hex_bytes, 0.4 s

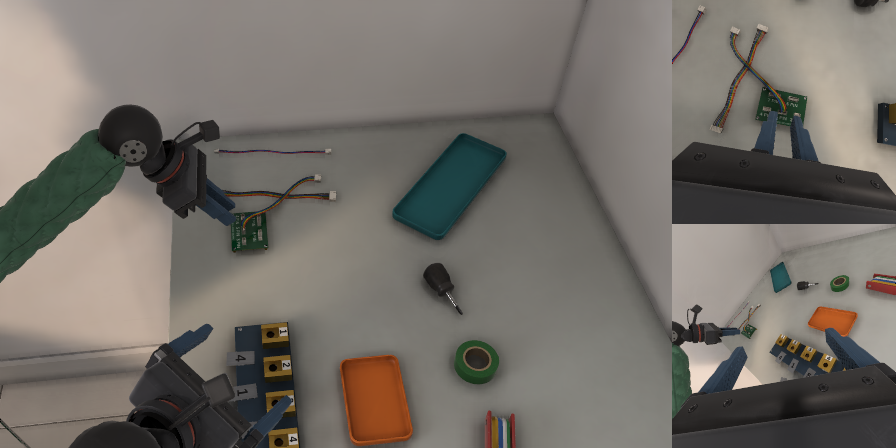R -97 708 419, 42 48 77, 76 29 -59, 110. L -166 855 802, 57 82 7, 11 0 -99, 20. Camera 1715, 1 74 67, 100 -1 0

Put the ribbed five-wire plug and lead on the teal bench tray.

8008038048008008000008197FE98D80F7F97D2D11
